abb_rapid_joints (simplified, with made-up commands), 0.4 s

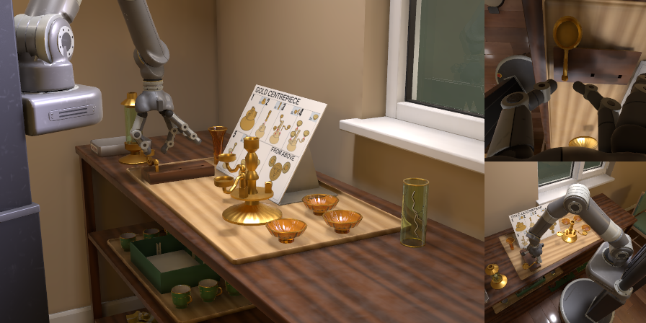R joints -29 44 -6 110 2 31 27, 524 203 894, 0 0 -100, 94 -34 0, 29, tips 0 -27 176, 30 125 157, 0 25 178, -30 124 157. Torso joints 865. Base. Camera -715 -1387 1374, 69 68 -26, 70 -71 -1
MoveAbsJ [-29.0,43.6,-6.4,110.0,2.3,31.1,27.4], v10, fine, tool0;
g_MoveTo 29.2;
Set_thumb [0.0,-27.4,175.6];
Set_index [30.3,124.7,157.0];
Set_middle [0.0,25.1,178.1];
Set_ring [-30.3,124.4,157.1];
Set_torso [864.7];
Set_base [0.0,0.0,0.0];

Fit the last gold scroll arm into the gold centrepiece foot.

MoveAbsJ [-28.3,46.8,-5.8,109.2,3.4,28.2,27.7], v80, fine, tool0;
g_MoveTo 22.2;
Set_thumb [0.0,-23.4,175.6];
Set_index [30.3,125.0,156.8];
Set_middle [0.0,21.1,178.1];
Set_ring [-30.3,124.5,157.0];
